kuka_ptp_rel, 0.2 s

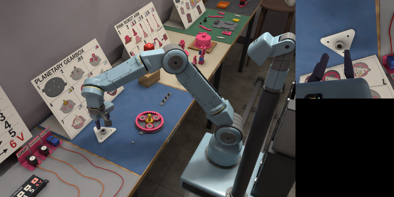R joints -14 34 26 84 -37 77 32, 542 280 61, 0 0 -100, 20 98 1, 42. Torso joints 325. Base. Camera -79 922 900, 40 -67 -62, -87 -50 -1

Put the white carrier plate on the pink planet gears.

PTP_REL {A1 0.46, A2 0.56, A3 0.67, A4 0.73, A5 -0.32, A6 -1.26, A7 1.04}
